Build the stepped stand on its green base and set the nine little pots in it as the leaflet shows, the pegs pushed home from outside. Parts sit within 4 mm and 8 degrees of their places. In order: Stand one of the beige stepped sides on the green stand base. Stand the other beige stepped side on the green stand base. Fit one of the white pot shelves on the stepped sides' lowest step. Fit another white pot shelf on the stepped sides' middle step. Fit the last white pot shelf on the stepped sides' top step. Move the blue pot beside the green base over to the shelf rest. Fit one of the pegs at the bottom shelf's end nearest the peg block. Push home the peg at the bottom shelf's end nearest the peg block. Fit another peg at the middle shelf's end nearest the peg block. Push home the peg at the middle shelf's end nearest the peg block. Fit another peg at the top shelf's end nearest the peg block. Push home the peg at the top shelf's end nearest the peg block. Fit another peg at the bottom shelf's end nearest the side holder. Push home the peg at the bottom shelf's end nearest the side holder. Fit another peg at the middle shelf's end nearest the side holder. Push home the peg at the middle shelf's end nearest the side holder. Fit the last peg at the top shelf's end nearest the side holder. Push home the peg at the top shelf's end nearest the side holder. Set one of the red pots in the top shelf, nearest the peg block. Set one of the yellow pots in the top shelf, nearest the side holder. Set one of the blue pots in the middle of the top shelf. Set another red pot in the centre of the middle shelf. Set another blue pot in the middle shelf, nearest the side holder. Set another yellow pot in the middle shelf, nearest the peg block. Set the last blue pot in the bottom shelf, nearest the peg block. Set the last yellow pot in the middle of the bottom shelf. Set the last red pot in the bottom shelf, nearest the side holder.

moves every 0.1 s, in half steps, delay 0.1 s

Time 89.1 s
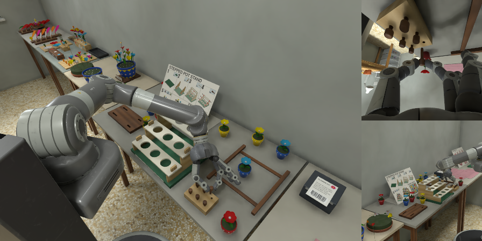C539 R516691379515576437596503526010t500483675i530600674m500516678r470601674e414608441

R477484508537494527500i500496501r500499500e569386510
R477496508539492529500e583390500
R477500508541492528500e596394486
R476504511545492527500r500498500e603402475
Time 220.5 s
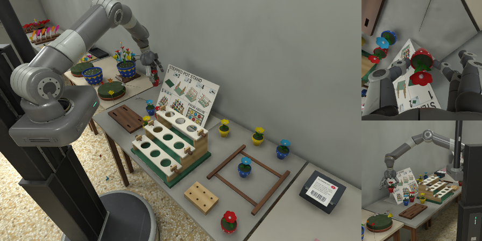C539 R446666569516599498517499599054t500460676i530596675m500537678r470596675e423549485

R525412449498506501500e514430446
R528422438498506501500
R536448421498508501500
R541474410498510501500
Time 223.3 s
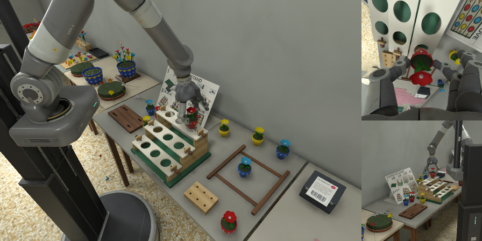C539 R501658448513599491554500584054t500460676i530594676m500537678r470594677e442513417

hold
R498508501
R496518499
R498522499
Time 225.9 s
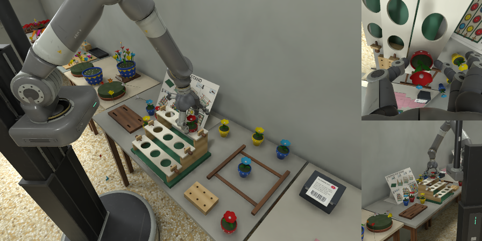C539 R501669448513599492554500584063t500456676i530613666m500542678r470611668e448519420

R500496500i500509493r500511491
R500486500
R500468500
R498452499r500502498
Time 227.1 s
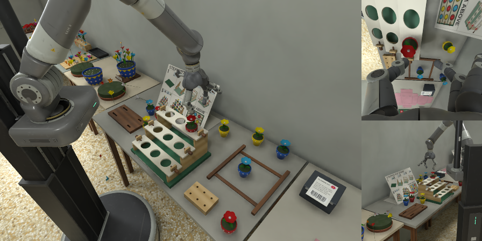C539 R511646454510599497571495571063t500456676i530624657m500542678r470624657e441512415

R553532535511532503500
R555546534512530505500
R555556534512530505500
R555560533511532503500
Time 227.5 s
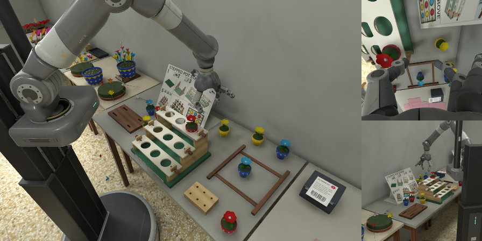C539 R523655462506600503586494551063t500456676i530624657m500542678r470625657e452523418

R553562533511532503500
R555566534510532506500
R557568534510532506500
R553568533510532506500
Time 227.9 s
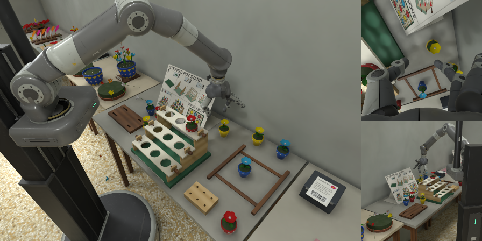C539 R536669470502600509596496527063t500456676i530624657m500542678r470625657e463541423

R548564532510530506500
R542558526507524504500
R532550518505518503500
R518534512504510501500
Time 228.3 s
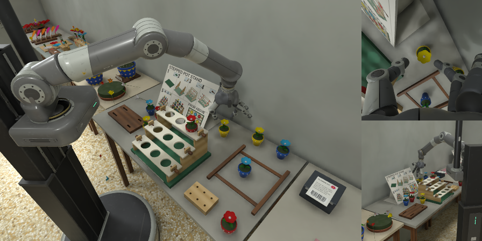C539 R546683477499599515600500506063t500456676i530624657m500542678r470625657e470561428

R507512504
R502500499
hold
hold
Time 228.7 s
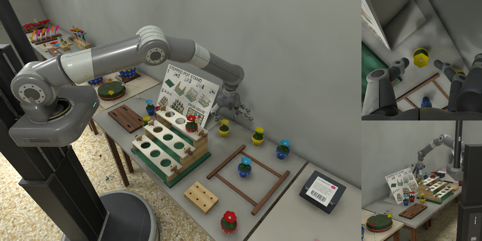C539 R547686478499599516600500503063t500456676i530624657m500542678r470625657e471568429

hold
R500522500t500497500m500503500
R498548501
R498564501
R502562499
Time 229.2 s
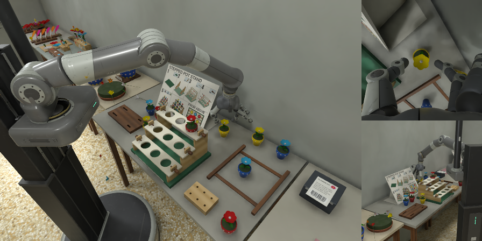C539 R547691478499599516600500504066t500454676i530624657m500544678r470625657e472571429

R500552500
R498536501
R498518501
hold
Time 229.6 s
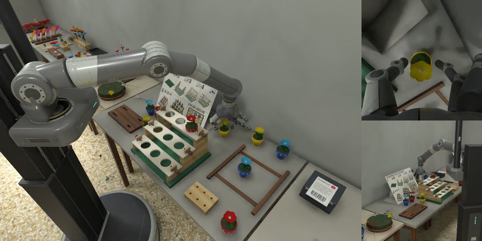C539 R547702478499599516600500504068t500453676i530624657m500544678r470625657e472581430

hold
R500500500500502500500t500504500m500496500
R500500500t500507500m500494500
Rt500504500i500499501r500498502
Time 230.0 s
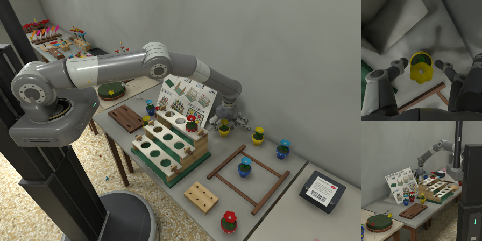C539 R547703478499599516600500503065t500454676i530624657m500543678r470625657e472581430

Rt500503500i500500499m500497500r500500501
Rt500505500m500495500
Ri500501499m500495500
Rt500501500m500495500
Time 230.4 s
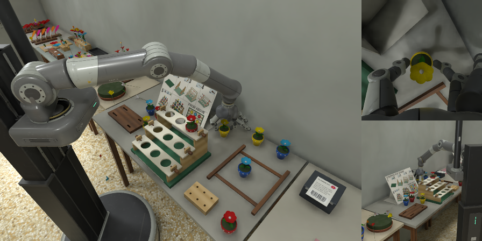C539 R547703478499599516600500503056t500459676i530623657m500538678r470624657e472581430

Rt500502499i500500501m500496499
Rt500505499i500494505m500491498r500496503
Rt500509498i500493506m500488497r500493506
Ri500493506r500493506
R500496500t500509498i500492506m500488497r500492506
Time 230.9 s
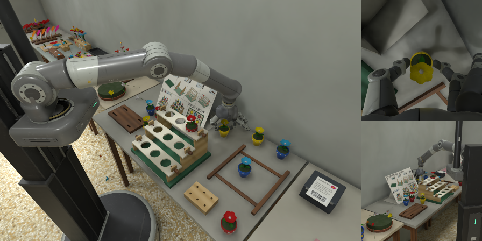C539 R547703478499599516600500503054t500459676i530621660m500537678r470621660e472581430

R500490500i500492506r500492506
R500478500i500492506r500492506
R498464499i500492505r500492505
R494440500i500492505r500492505e498446486
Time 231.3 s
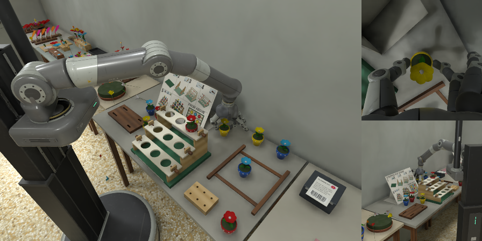C539 R547701478500599516600500503053t500460676i530612667m500537678r470612667e472579430

R485418500i500493504r500493504
R468410498500498500500i500493504r500493504
R448412498
R431422498499498502500i500495503r500495502
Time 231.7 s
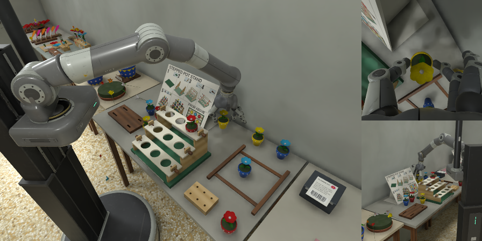C539 R543685478500599516600499503053t500460676i530603672m500537678r470603673e470562427

R421434499499498502500
R415444499i500497501r500497501
R410448498499498502500i500499500r500496502
R408452497499496502500
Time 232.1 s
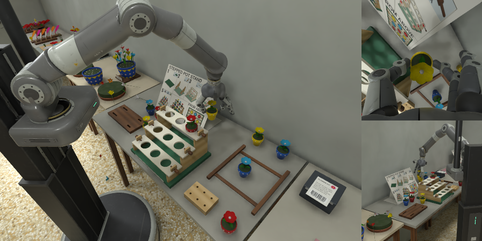C539 R526670478500599516600499504053t500460676i530598675m500537678r470598675e462539424

R406456499i500498501
R404460500501498502500
R402462500
R402464498499498502500
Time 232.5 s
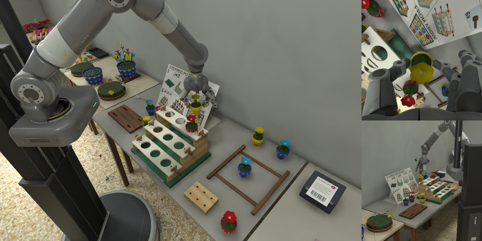C539 R506659478500599516600499506053t500460676i530596676m500537678r470595677e451522422

R402470498499496502500
R404484500e457460493
R410500498
R435518497501498502500
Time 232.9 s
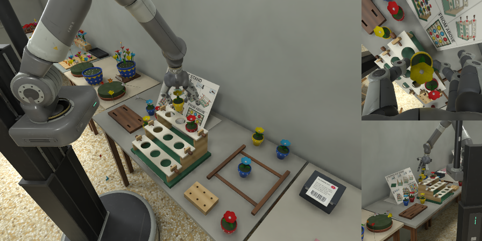C539 R484653477500599516600499508053t500460676i530596676m500537678r470594677e438510421

R461528501
R484520500
hold
hold
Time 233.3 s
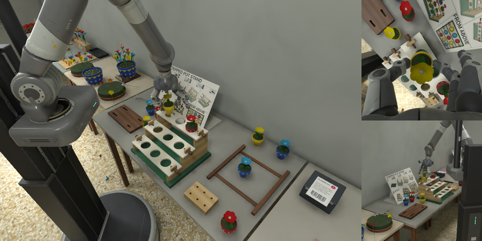C539 R474658477499599516600500509053t500460676i530596676m500537678r470594677e437509422

R500500500
hold
hold
hold
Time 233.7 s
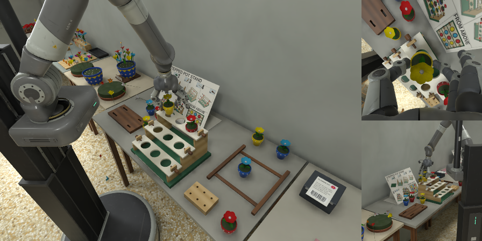C539 R474658477499599516600500509053t500460676i530596676m500537678r470594677e437509422

R502508501
R505518505
R505522503
R502522501
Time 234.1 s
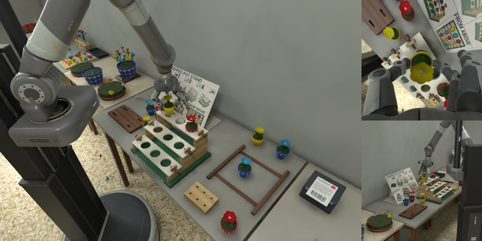C539 R474660478498599516600500509053t500460676i530596676m500537678r470594677e439511423

R500528500
R500534500
R500530500
R499520498
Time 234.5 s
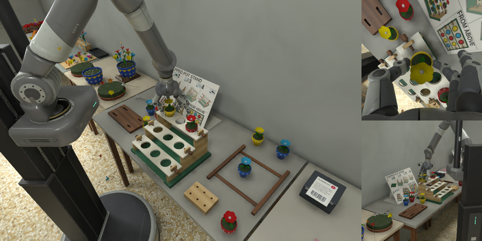C539 R474666478498599516600500509053t500460676i530596676m500537678r470594677e443515426

R498510499
hold
hold
hold
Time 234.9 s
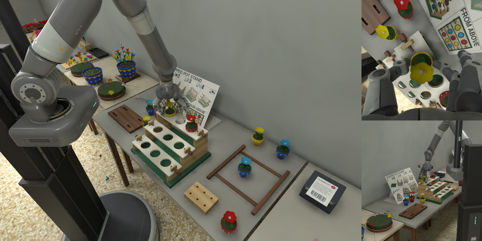C539 R474669478499599516600500509053t500460676i530596676m500537678r470594677e444516427

hold
Rt500504499m500494499
Rt500499500m500499500
Rt500498500m500501500
Rt500497500m500503500
Rt500497500m500503500
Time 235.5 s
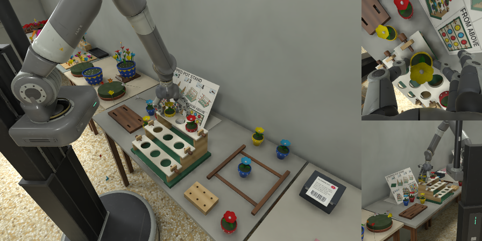C539 R474669478499599516600500509056t500458676i530596676m500538678r470594677e444516427

hold
Rt500499500i500510495m500502500r500510495
Ri500517490m500502500r500517491
Ri500517490r500523486
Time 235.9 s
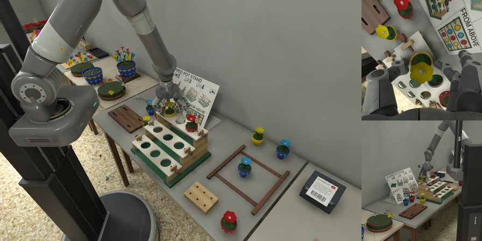C539 R474669478499599516600500509061t500456676i530600674m500541678r470599675e444516427

R500498500i500515489r500519487
Ri500514490r500512491
R500496500i500511491r500508493
R500484500
